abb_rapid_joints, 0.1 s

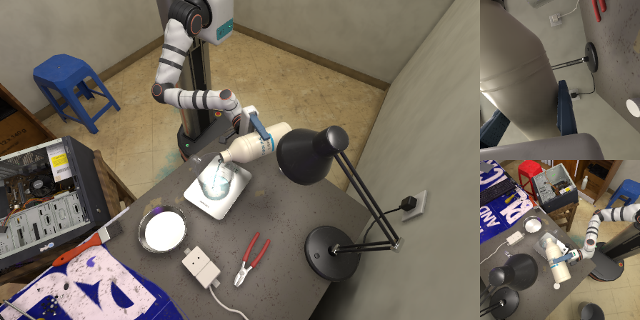R joints -3 47 116 151 51 159, 529 -385 915, 87 -50 0, -2 -3 -100, 77. Torso joints 686. Camera 669 -783 1515, -25 47 -84, 84 54 5
MoveAbsJ [-2.8,46.9,115.6,151.1,50.6,159.1], vmax, fine, tool0;
g_MoveTo 77.1;
Set_torso [685.7];

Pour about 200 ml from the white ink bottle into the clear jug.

MoveAbsJ [-2.9,47.0,115.8,151.1,50.7,159.2], vmax, fine, tool0;
g_MoveTo 67.4;
